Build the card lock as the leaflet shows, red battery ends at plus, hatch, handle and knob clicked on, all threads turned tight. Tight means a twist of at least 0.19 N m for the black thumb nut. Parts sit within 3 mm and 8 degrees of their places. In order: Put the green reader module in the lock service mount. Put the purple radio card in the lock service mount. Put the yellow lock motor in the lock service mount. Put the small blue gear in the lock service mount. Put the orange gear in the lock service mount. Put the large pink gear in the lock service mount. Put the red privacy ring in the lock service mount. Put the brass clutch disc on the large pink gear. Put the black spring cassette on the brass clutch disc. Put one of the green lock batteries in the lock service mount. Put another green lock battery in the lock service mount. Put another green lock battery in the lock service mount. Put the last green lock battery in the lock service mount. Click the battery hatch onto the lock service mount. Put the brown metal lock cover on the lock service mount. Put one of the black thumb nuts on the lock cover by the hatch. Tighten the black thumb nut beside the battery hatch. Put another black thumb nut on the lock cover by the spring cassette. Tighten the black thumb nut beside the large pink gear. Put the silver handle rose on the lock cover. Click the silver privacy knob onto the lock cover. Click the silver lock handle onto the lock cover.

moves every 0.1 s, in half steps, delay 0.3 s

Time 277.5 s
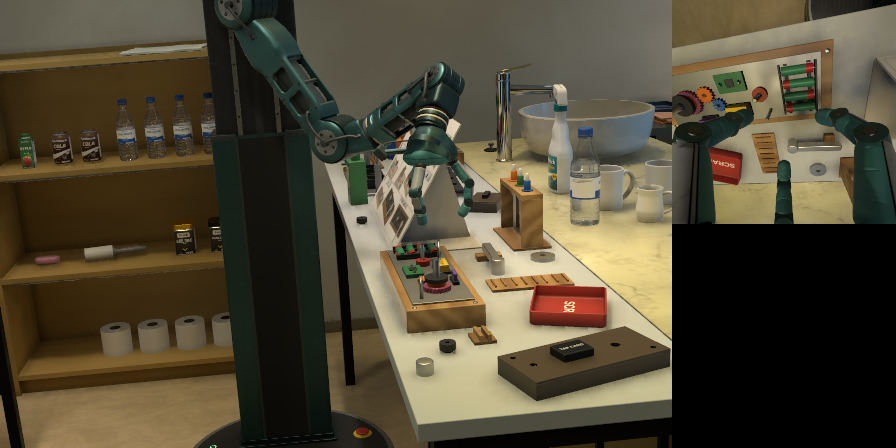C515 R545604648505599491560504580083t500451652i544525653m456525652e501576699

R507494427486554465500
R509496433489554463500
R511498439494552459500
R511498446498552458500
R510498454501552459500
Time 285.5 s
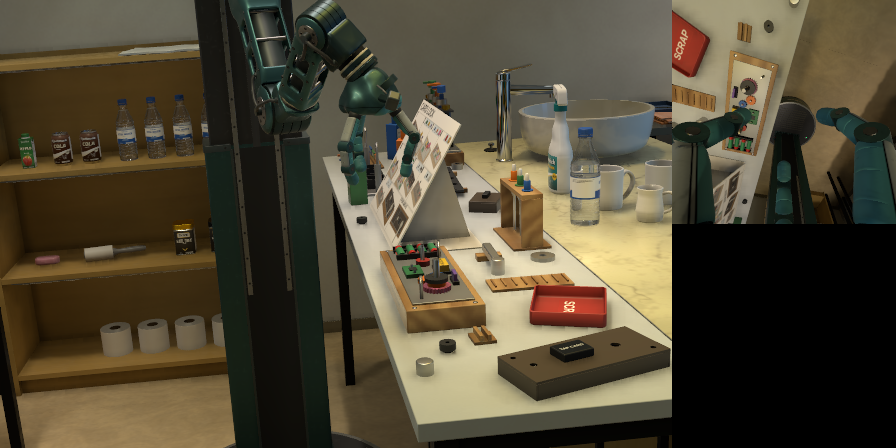C515 R517572601499600500401499516086t500448653i544526653m455526652e478552654

B513501566
B514501571
B515501575
R502500503 B516501579
B516501582
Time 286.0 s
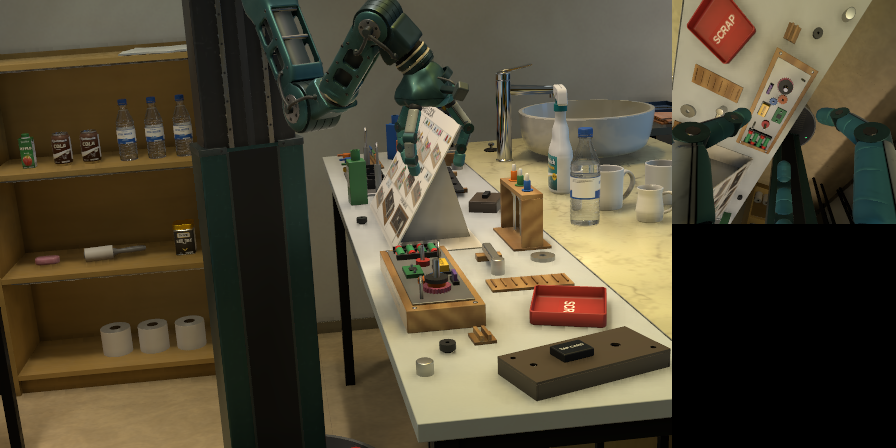C515 R541572611499600500400499494086t500448653i544526653m455526652e491552654

B516501585
B516502587
B517502589
B517502589
B518502588
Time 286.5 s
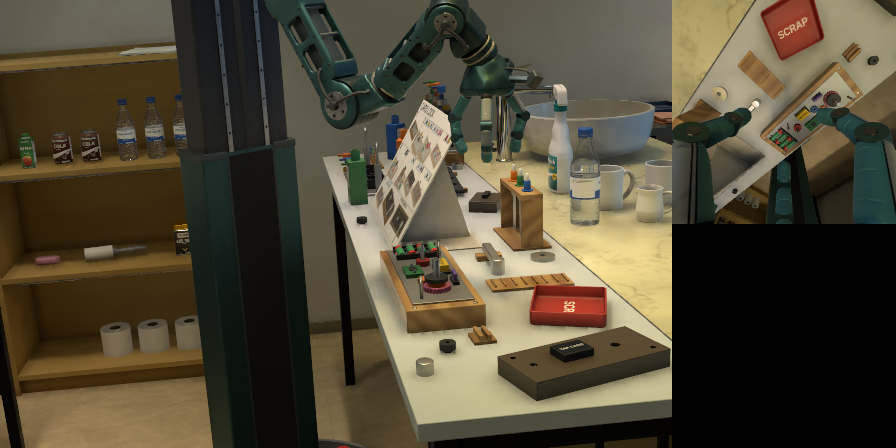C515 R569572631499600500406499466086t500448653i544526653m455526652e509552658

B517502589
B517502589
B517502587
B517502584
B516502582
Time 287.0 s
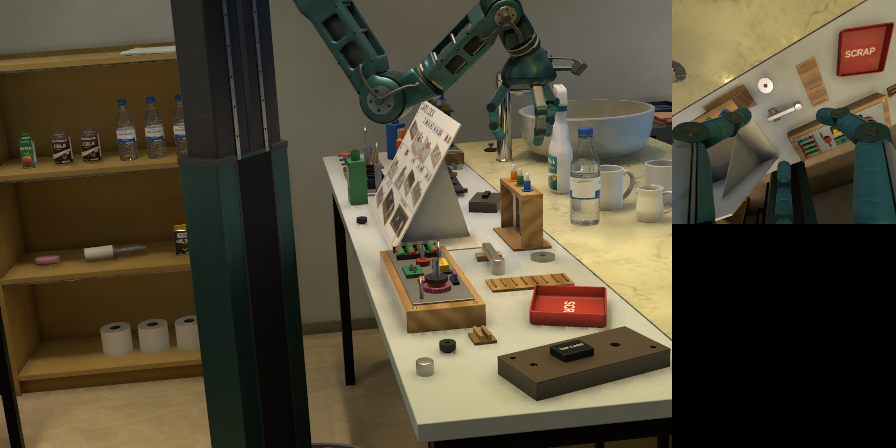C515 R592572661499600499422499438086t500448653i544526653m455526652e526552668

B515502579
B514502575
B513501570
B513501566
R499498498 B512501562
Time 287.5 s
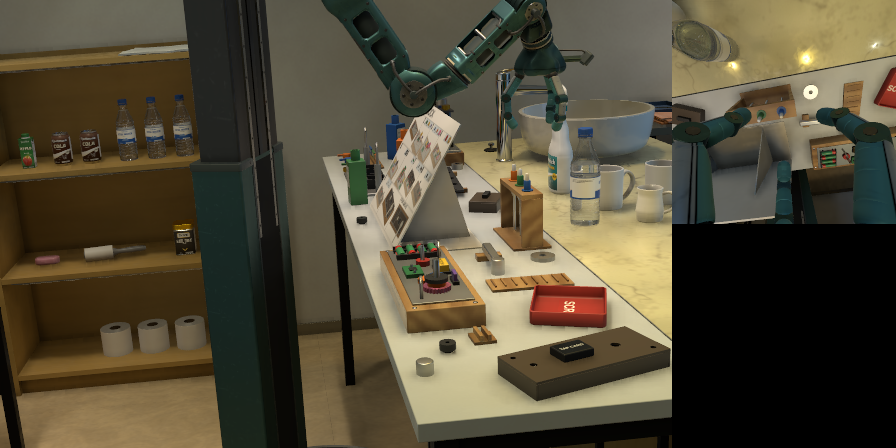C515 R604572695499600499443499418086t500448653i544526653m455526652e539552682

B511501557
B509501550
B508501544
R499500498 B507501537
B506501531
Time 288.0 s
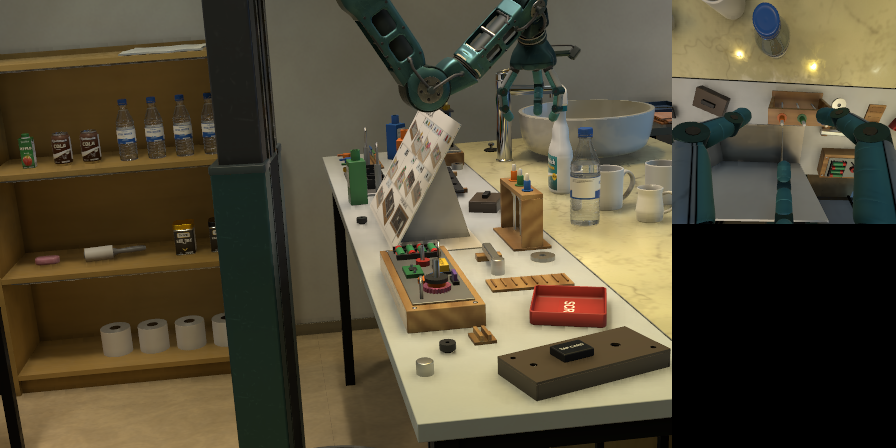C515 R606572721499600499463499407086t500448653i544526653m455526652e546552695

B505501524
B503501517
R500500497 B501501510
hold
hold
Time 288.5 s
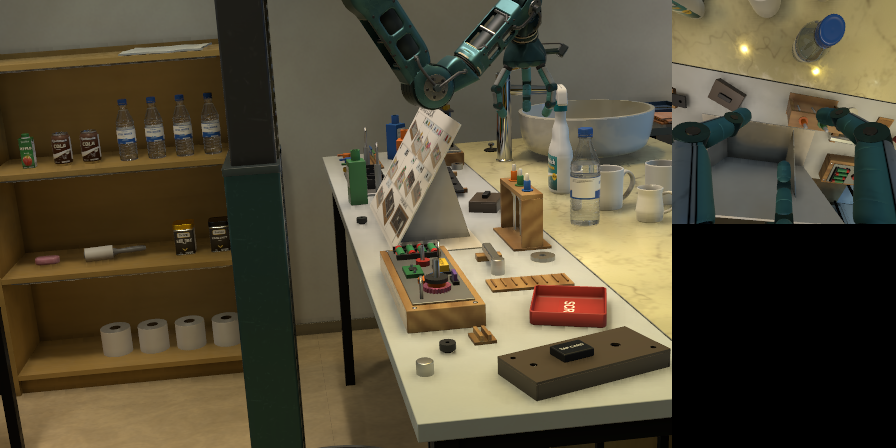C515 R605572735500600499474499403086t500448653i544526653m455526652e549552702

hold
hold
hold
R495510519502490499500 B500500500
R488522540502480499500
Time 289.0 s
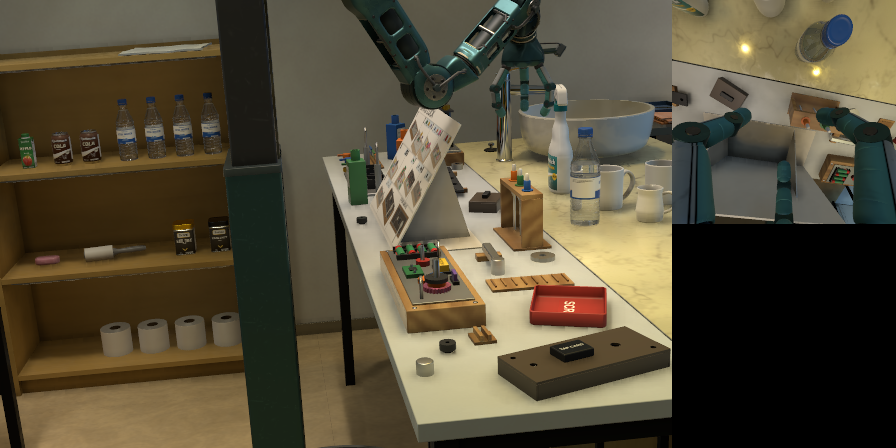C515 R604572736500600499475499403086t500448653i544526653m455526652e549552703

R479536564500468500500
R474544581500458500500
R472550595503452500500
R471554597503450500500
R470558596500450500500
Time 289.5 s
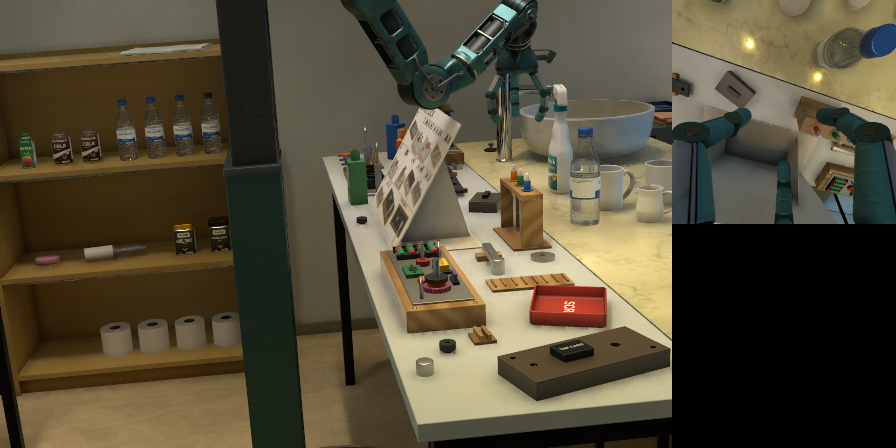C515 R602577745500600499491499400086t500448653i544526653m455526652e547552706

R469562592500450500500
R470576573502452499500
R473592553503454500500
R477600530503462500500
R484594512503470500500
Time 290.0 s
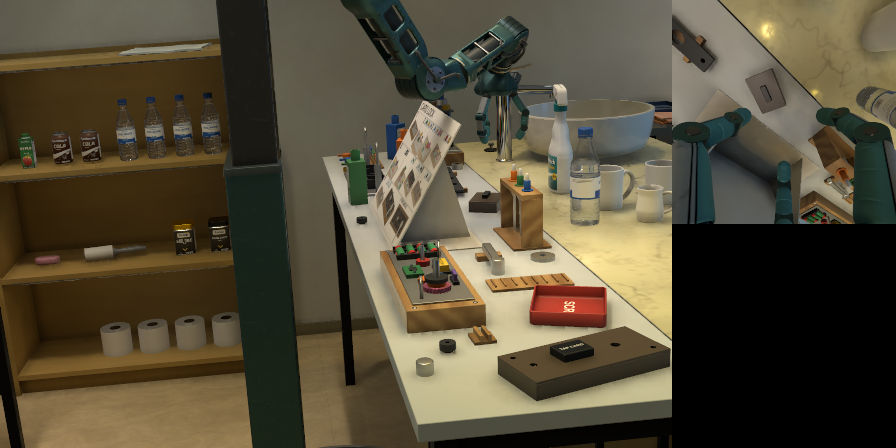C515 R594592769500600499535499406086t500448653i544526653m455526652e547549716

R487576500502478499500
R492554499500484500500
R494532499500490500500
R497518500
R499510498
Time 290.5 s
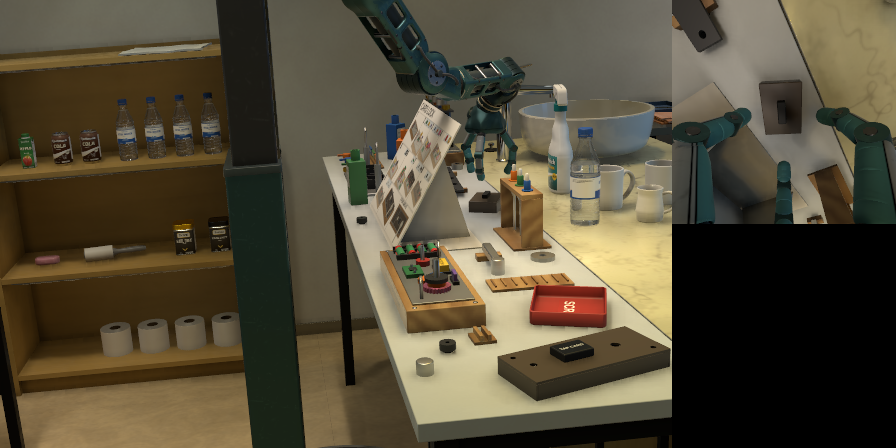C515 R590615775500600500560500420086t500448653i544526653m455526652e548547721

hold
hold
hold
hold
R498516501500498500500
R497532500
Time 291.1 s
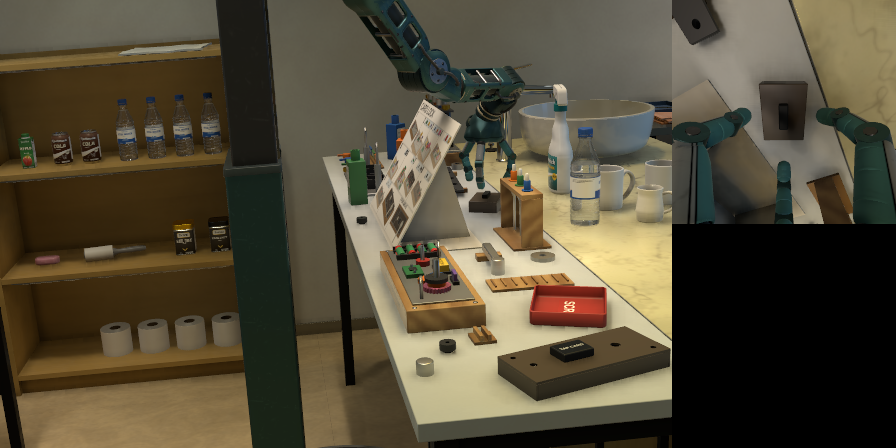C515 R589618775500600500562500422086t500448653i544526653m455526652e549546722

R497540500
R500540500502500499500
R501536502
R500528500
R501518502
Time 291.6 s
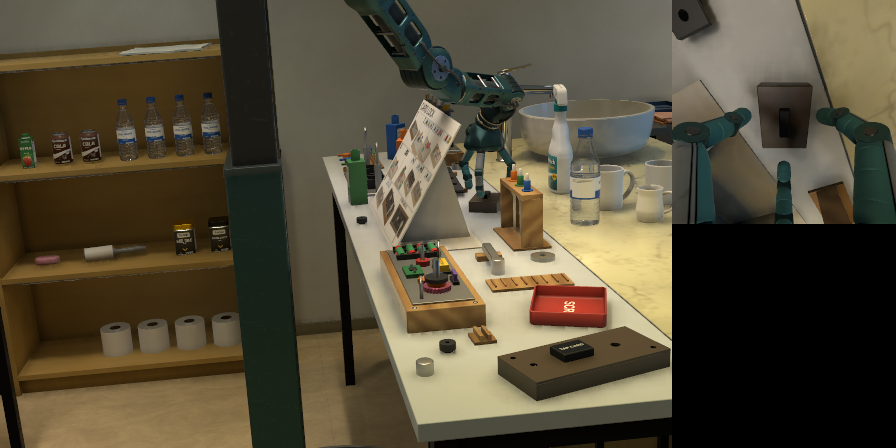C515 R589624775500600500563500422086t500448653i544526653m455526652e550545723

R500512500
hold
R499502498
hold
Rt500505500i496498500m504497500
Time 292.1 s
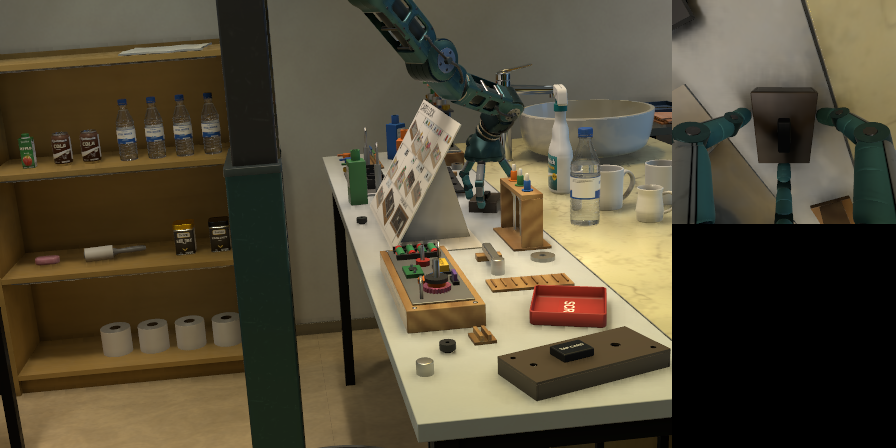C515 R589630775500600500563500422086t500448653i544526653m455526652e554541725

hold
Rt500505500i496498500m504497500
Rt500505498i496497498m504498499
Rt500501500i499499500m501500500
Rt500510498i486492497m513492497
Rt500521496i474485493m526485493
Rt500528492i465480486m534480487
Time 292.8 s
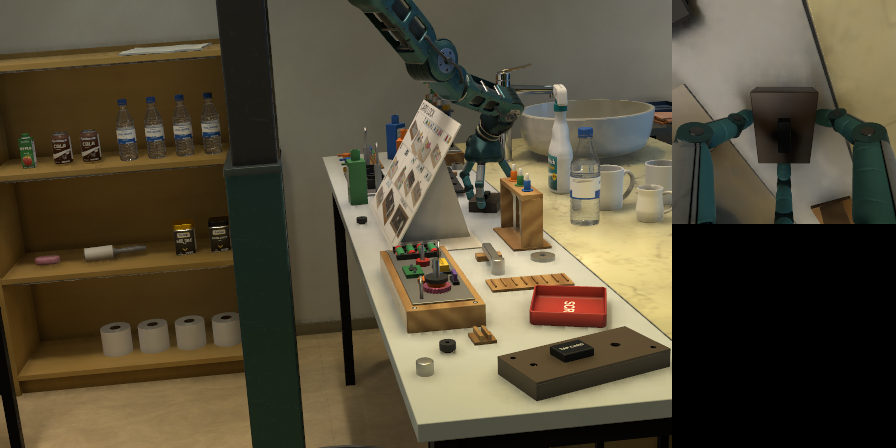C515 R589630775500600500563500422078t500453652i541524653m459524652e554541725

Ri466480487m532481488
Rt500527492
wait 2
R503476500500502500500
R504448502500504500500
R507418500500510500500
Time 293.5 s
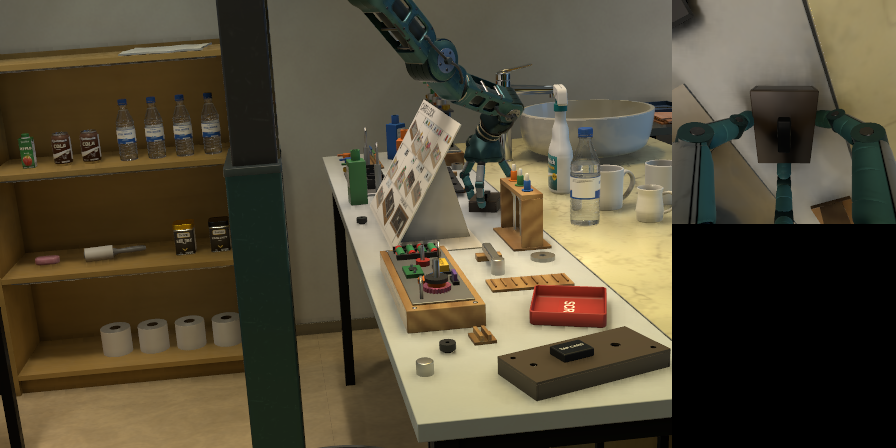C515 R589630775500600500563500422072t500455652i539523652m462522652e554541725

R509400498498516501500
R513390497498522501500
R515388493500524500500
R519390478500530500500
R523398457500538500500
